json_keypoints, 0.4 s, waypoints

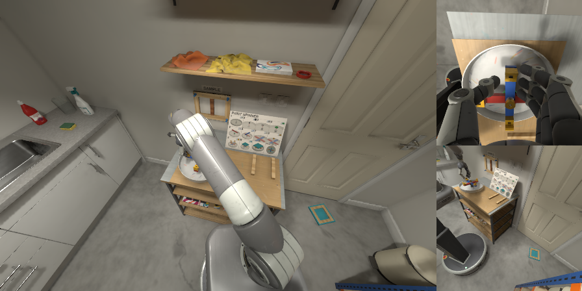R 686 305 988, 2 -2 -100, 94 -35 2, 38, tips 0 -31 176, 30 29 178, 0 29 178, -30 29 178. Base. Camera 19 150 1760, 67 -6 -74, -9 -100 0
{"arm": {"points": [684.4, 307.5, 1108.0, 659.4, 315.0, 987.4, 713.2, 294.7, 988.7], "thumb": [0.0, -31.3, 175.8], "index": [30.3, 29.2, 178.1], "middle": [0.0, 29.5, 178.2], "ring": [-30.3, 29.1, 178.3]}, "base": [0.0, 0.0, 0.000]}

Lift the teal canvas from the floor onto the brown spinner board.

{"arm": {"points": [632.1, 282.3, 1178.0, 606.8, 289.6, 1057.5, 660.7, 269.2, 1058.7], "thumb": [0.0, -31.5, 175.8], "index": [30.3, 29.1, 178.2], "middle": [0.0, 30.1, 177.8], "ring": [-30.3, 29.0, 178.4]}}
